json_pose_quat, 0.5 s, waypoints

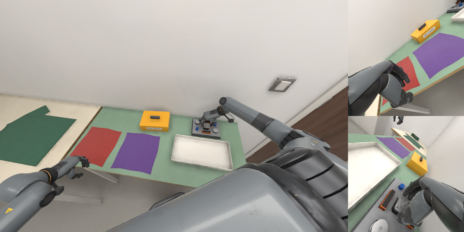R 478 -420 60, -2 -1 -100, 50 87 -1, 45, tips 17 16 123, 26 77 125, 6 77 124, -13 40 66. L 429 333 130, 0 0 -100, -90 43 0, 24, tips 17 -26 123, 25 -67 124, 6 -67 124, -13 -41 66. Base. Camera 121 -28 740, 59 -23 -78, -36 -93 0
{"right": {"position": [0.478, -0.420, 0.060], "rotation": [0.007, -0.258, -0.966, 0.005], "gripper": 0.045, "thumb": [0.017, 0.016, 0.123], "index": [0.026, 0.077, 0.125], "middle": [0.006, 0.077, 0.124], "ring": [-0.013, 0.040, 0.066]}, "left": {"position": [0.429, 0.333, 0.130], "rotation": [0.000, -0.535, 0.845, 0.003], "gripper": 0.024, "thumb": [0.017, -0.026, 0.123], "index": [0.025, -0.067, 0.124], "middle": [0.006, -0.067, 0.124], "ring": [-0.013, -0.041, 0.066]}, "base": [0.000, 0.000, 0.000]}

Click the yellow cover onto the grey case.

{"right": {"position": [0.505, -0.373, 0.132], "rotation": [0.007, -0.360, -0.933, 0.006], "gripper": 0.033, "thumb": [0.017, 0.021, 0.123], "index": [0.026, 0.071, 0.125], "middle": [0.006, 0.071, 0.124], "ring": [-0.013, 0.040, 0.067]}, "left": {"position": [0.429, 0.333, 0.131], "gripper": 0.025}}
